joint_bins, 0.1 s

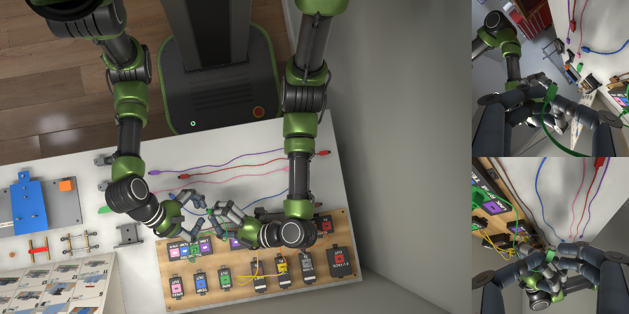R joints 6 -4 120 34 -74 -159, 493 -107 132, 2 70 -72, -99 10 7, 21, tips 0 -20 130, 12 18 131, -12 19 131. L joints -12 20 75 55 -85 -134, 500 -93 135, -55 -83 -11, 61 -30 -73, 3, tips 0 10 129, 12 -13 131, -12 -5 129. Torso joints 635. Base. Camera 461 -22 1401, -7 2 -100, 18 98 0

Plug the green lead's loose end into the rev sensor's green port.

125 126 127 128 135 126 42 128 128 128 128 128 128 128 128 128 128 128 128 128 128 128 0 128 128 128 128 128 128 128 128 128 128 128 128 128
